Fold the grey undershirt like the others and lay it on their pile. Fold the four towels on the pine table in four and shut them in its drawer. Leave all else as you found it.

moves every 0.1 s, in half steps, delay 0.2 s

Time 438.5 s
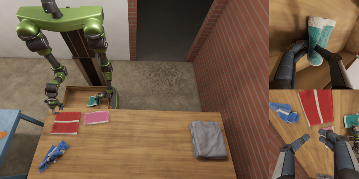C562 R337796351500598479519521596024t500479645i512520646m488520647e320791450 L385903421444583499417444502003t500505644i512484644m488485646e430791461

hold
hold
hold
hold
L500500500
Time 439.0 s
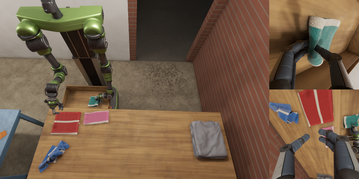C562 R337796351500598479519521596024t500479645i512520646m488520647e320791450 L387906421445584499416445502003t500505644i512484644m488485646e430791459

L500502500
hold
hold
hold
Li500517494
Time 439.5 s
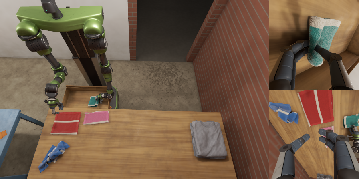C562 R337796351500598479519521596024t500479645i512520646m488520647e320791450 L387906421445584499416445502003t500505644i512484644m488485646e430791458

Lt500484490i500512496m500515494
Lt500503498i500501500m500502498
Lt500519501i500492502m500491500
Lt500522502i500489502m500488501
Lt500521502i500489502m500487502
Lt500510501i500494501m500493501
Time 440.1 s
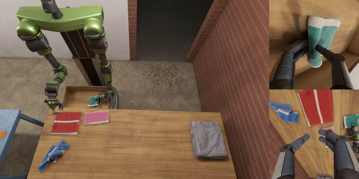C562 R337796351500598479519521596024t500479645i512520646m488520647e320791450 L387906421445584499416445502017t500515644i512481646m488482645e430791458

Lt500502500i500498500m500498500
hold
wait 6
L506494501
L516486502
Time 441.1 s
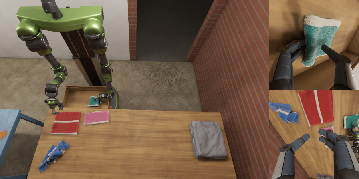C562 R337796351500598479519521596024t500479645i512520646m488520647e320791450 L387906421445584499416445502038t500528646i512473647m488473647e430791458

L527474501
L537464501499502498500
L541454504499502496500
L543446502500500493500
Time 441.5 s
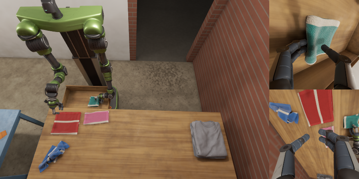C562 R337796351500598479519521596024t500479645i512520646m488520647e320791450 L390903421445584499416445502038t500528646i512473647m488473647e429791461

L536440503499500491500
L526436502499500488500
L514436503498500482500
L506434501497498478500
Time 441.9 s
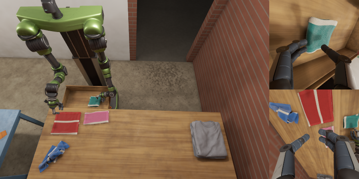C562 R337796351500598479519521596024t500479645i512520646m488520647e320791450 L397894421448586499414449503038t500528646i512473647m488473647e424789471

L500432500498498475500
L498428497498498475500
L497428495496498476500
L497428495496498476500
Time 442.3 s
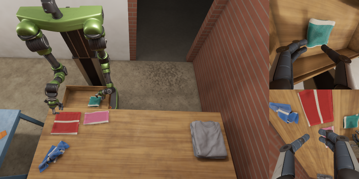C562 R337796351500598479519521596024t500479645i512520646m488520647e320791450 L398883421460592498408460503038t500528646i512473647m488473647e422785485

L497428495496498476500
L497430495497498478500
L497440495497498481500
L498452497497498485500
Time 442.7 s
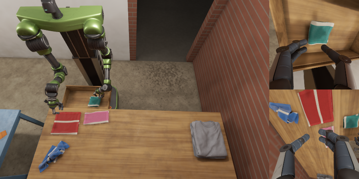C562 R337796351500598479519521596024t500479645i512520646m488520647e320791450 L398871420474597496403474502038t500528646i512473647m488473647e430780496

L498470497
L499484498499500496500
hold
hold
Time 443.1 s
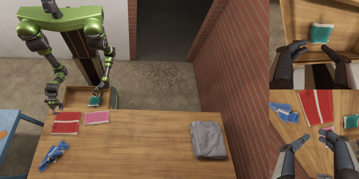C562 R337796351500598479519521596024t500479645i512520646m488520647e320791450 L398863419482598495402482502038t500528646i512473647m488473647e438778500

hold
L500490486499498498500t500502500i500498500m500498500
L500478468501498497500t500511500i500489500m500489500
L501462444501496494500t500514500i500486500m500486500
L501454427503496493500
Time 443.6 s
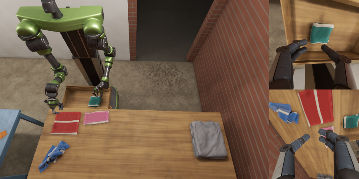C562 R337796351500598479519521596024t500479645i512520646m488520647e320791450 L398863418483598495401483502038t500528646i512473647m488473647e439778500

L501452412502494492500
L500458408503494491500
L501470405503494491500
L503480404503494491500
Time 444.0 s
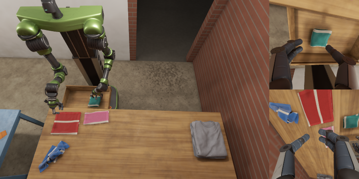C562 R337796351500598478519521596024t500479645i512520646m488520647e320791450 L398856407487599495401486499064t500541646i512460647m488460647e437782492

L503490401502494492500
L502496400502494492500
L502500400503494493500
L501502398504494492500
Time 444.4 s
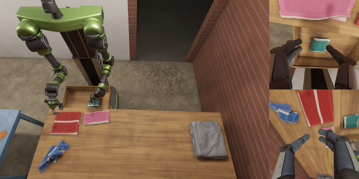C562 R337796351500598479519521596024t500479645i512520646m488520647e320791450 L399852391492600497400492495066t500542646i512459647m488459647e434787478

L502506400504494492500
L503508401502494492500
L503508416501494494500
L502506436501496494500
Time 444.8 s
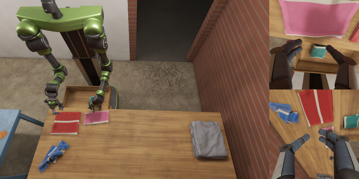C562 R337796351500598479519521596024t500479645i512520646m488520647e320791450 L399852373496600499400496492066t500542646i512459647m488459647e432791460

L501504463
hold
hold
hold
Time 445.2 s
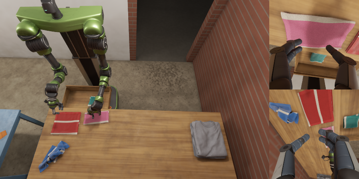C562 R337796351500598479519521596024t500479645i512520646m488520647e320791450 L400854360500600500401500489066t500542646i512459647m488459647e430791448

L498502501
L499516498
L498534497
L498546497
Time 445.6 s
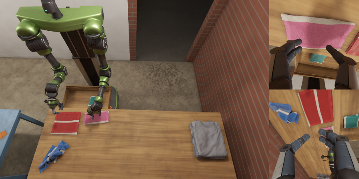C562 R337796351500598479519521596024t500479645i512520646m488520647e320791450 L400854360500600500401500489066t500542646i512459647m488459647e430791447

L499552498
L497552499498500501500
L497552499
L498550497
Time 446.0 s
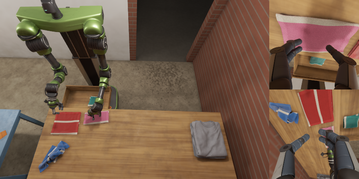C562 R337796351500598479519521596024t500479645i512520646m488520647e320791450 L399861359500600500401500489066t500542646i512459647m488459647e429791445

L498550497
L498550497
L499550498
L499538498
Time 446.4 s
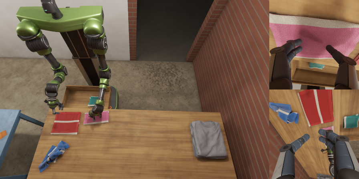C562 R337796351500598479519521596024t500479645i512520646m488520647e320791450 L399870358500600500401500489066t500542646i512459647m488459647e429791443

hold
L501516502
L501510502i500501501
L501506502
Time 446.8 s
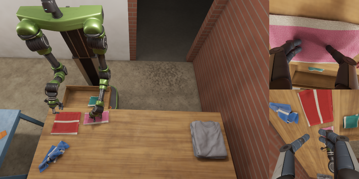C562 R337796352500598478519521596024t500479645i512520646m488520647e320791450 L398874358500600499401500489066t500541645i512458646m488458646e428790440

Lt500502500m500501501
L502506503i500501501
L502504503t500502500i500501501m500501501
Lt500502501i500501501
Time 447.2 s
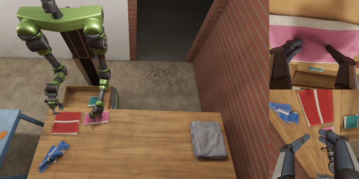C562 R337796351500598479519521596024t500479645i512520646m488520647e320791450 L399873358500600500401500489066t500541645i512458646m488458646e429791441

Li500501501m500501501
hold
L499506503
Lm500500501
Lt500497500i500504500m500505500
Lt500495500i500505500
L499504503
Lt500495500i500505500m500505500
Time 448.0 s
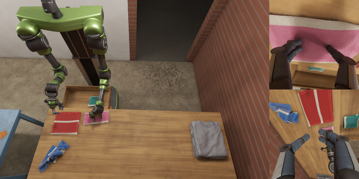C562 R337796351500598478519521596024t500479645i512520646m488520647e320791450 L399873358500600499401500489064t500541646i512460647m488461647e429790441

Lt500495500i500505500m500505500
Lt500495500i500505500m500505500
Lt500495500i500505500m500505500
Lt500495500i500505500m500505500
Lt500495500i500505500m500505500
Lt500495500i500505500m500505500
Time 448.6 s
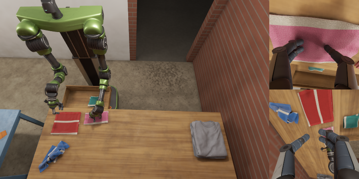C562 R337796351500598479519521596024t500479645i512520646m488520647e320791450 L399873358500600499401500489055t500536646i512464647m488464647e429790441

Lt500494500i500505500m500505500
Lt500494500i500505500m500505500
Lt500494500i500506500m500505500
Lt500494500m500505500
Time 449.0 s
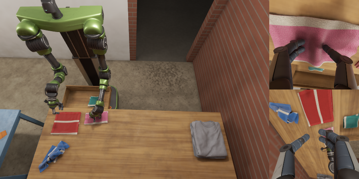C562 R337796351500598479519521596024t500479645i512520646m488520647e320791450 L399873358500600499401500489047t500532646i512468647m488468647e429790441

Lt500494500i500506500m500505500
Lt500494500i500506500m500505500
Lt500494500i500506500m500505500
Lt500494500i500506500m500505500
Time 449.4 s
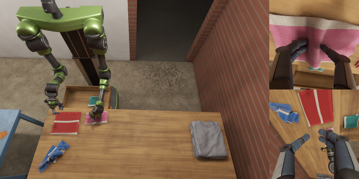C562 R337796351500598479519521596024t500479645i512520646m488520647e320791450 L399873358500600499401500489037t500526646i512472647m488472647e429790441

Lt500494500i500506500m500505500
Lt500494500i500506500m500505500
Lt500494500i500506500m500505500
Lt500494500i500506500m500505500
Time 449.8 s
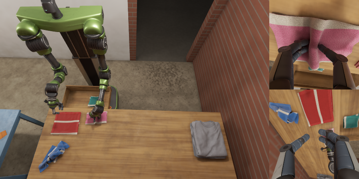C562 R337796351500598479519521596024t500479645i512520646m488520647e320791450 L399873358500600499401500489026t500520646i512477647m488476647e429790441

Lt500494499i500506499m500505500
Lt500494499i500506499m500505500
Lt500494499m500505500
Lt500499500i500505500m500505500
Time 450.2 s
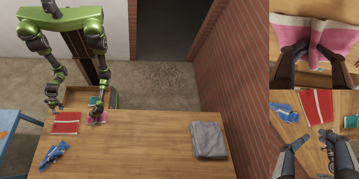C562 R337796351500598479519521596024t500479645i512520646m488520647e320791450 L399873358500600499401500489015t500514646i512482647m488481646e429790441

Li500505500m500505500
Lm500506500
Li500506500m500506500
Li500507499m500506499
Lm500502499
L501504504t500488495i500509496m500509496
Lt500478489i500516492m500516493
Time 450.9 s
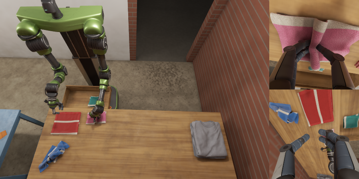C562 R337796351500598479519521596024t500479645i512520646m488520647e320791450 L399873358500600499401500489010t500514646i512487648m488487647e429790441

Lt500471484i500522489m500522490
hold
L499504503t500474485
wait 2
L501504504
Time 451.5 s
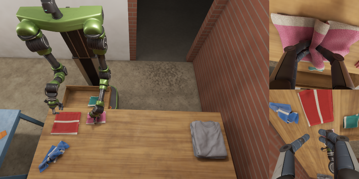C562 R337796351500598479519521596024t500479645i512520646m488520647e320791450 L399873358500600499401500489004t500510645i512489646m488490646e429791441

hold
hold
hold
hold
L501506504
hold
L499504503
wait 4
L499490503
L501480504
L501462504500502500500
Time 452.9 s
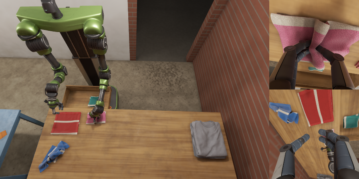C562 R337796351500598479519521596024t500479645i512520646m488520647e320791450 L399873358500600499401500489004t500510645i512489646m488490645e429790441

L501448504500504500500
L501436504
L501432504
L501432502500502500500
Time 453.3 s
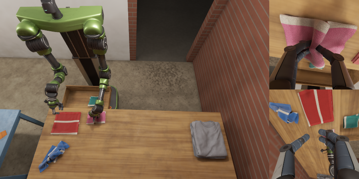C562 R337796350500598479519521596024t500479645i512520646m488520647e320791450 L399867358500600499400500490003t500510645i512490646m488490645e429791443

L501432502502504499500
L501434502
L499434503502504499500
L499434503
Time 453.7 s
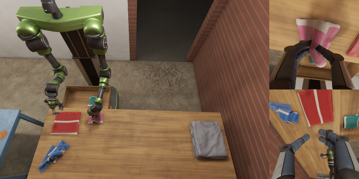C562 R337796351500598479519521596024t500479645i512520646m488520647e320791450 L399855358500600500400500492003t500510645i512490646m488490645e429791445

L499434503500504500500
L499442503
L499456503
L501474502
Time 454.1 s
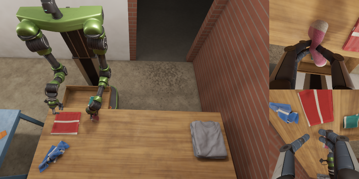C562 R337796351500598479519521596024t500479645i512520646m488520647e320791450 L399844358500600500400500494003t500510645i512490646m488490645e429791445

hold
L501496502
hold
L499498503
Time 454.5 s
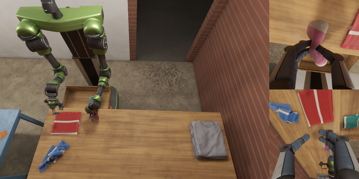C562 R337796351500598479519521596024t500479645i512520646m488520647e320791450 L399840358500600500400500494003t500510645i512490646m488490645e429791445

hold
hold
hold
hold
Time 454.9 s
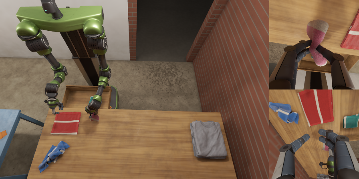C562 R337796351500598479519521596024t500479645i512520646m488520647e320791450 L399840358500600500400500494003t500510645i512490646m488490645e429791445

hold
hold
hold
hold
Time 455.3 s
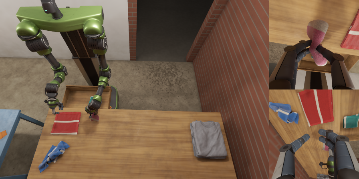C562 R337796351500598479519521596024t500479645i512520646m488520647e320791450 L399840358500600500400500494003t500510645i512490646m488490645e429791445

hold
hold
hold
hold
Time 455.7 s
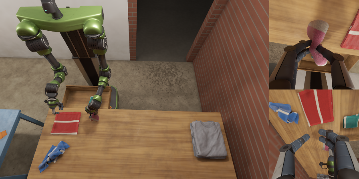C562 R337796351500598479519521596024t500479645i512520646m488520647e320791450 L399840358500600500400500494003t500510645i512490646m488490645e429791445

hold
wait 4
L499498513
L500496524501502502500
L499496542499502503500
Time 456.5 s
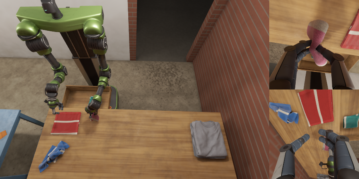C562 R337796351500598479519521596024t500479645i512520646m488520647e320791450 L399840358500600500400500494003t500510645i512490646m488490645e429791445

L499494552501502504500
L497494563501502504500
L494494569501502504500
L491496579499502506500
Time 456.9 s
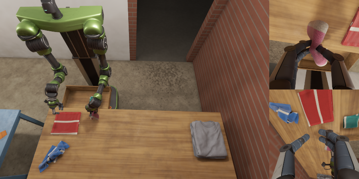C562 R337796351500598479519521596024t500479645i512520646m488520647e320791450 L399839364499600500400499495003t500510645i512490646m488490645e430791450

L488498583499502506500
L486498587500504507500
L485498585500504507500
L482500584501504509500
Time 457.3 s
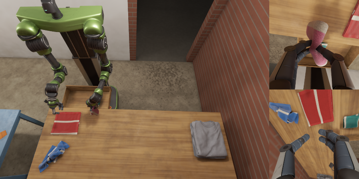C562 R337796351500598479519521596024t500479645i512520646m488520647e320791450 L397839376496600500400496496003t500510645i512490646m488490645e432791462

L480502584500502510500
L472504584501502512500
L463508585499502513500i500519491
L455510584499504513500
